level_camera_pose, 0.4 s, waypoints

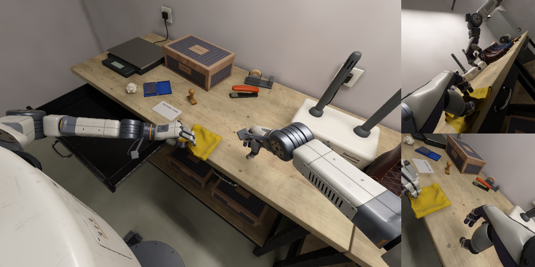R 179 515 358, -14 99 1, 9 0 100, 33, tips 15 23 124, 24 71 125, 6 71 125, -10 40 66, -21 39 60. L -22 572 421, 70 71 3, -71 70 -3, 15, tips 15 -31 125, 24 -64 125, 7 -58 126, -10 -40 66, -22 -39 60. Base. Camera 1510, 2 77 64, 100 -3 0
R545629339486599501509500600033t500500500i500500500m500500500r500500500l500500500 L494643355570571503429570497015t500500500i500500500m500500500r500500500l500500500 B500500500

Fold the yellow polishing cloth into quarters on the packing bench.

L493644355570571503429570497000t500492499i500508500m500510499
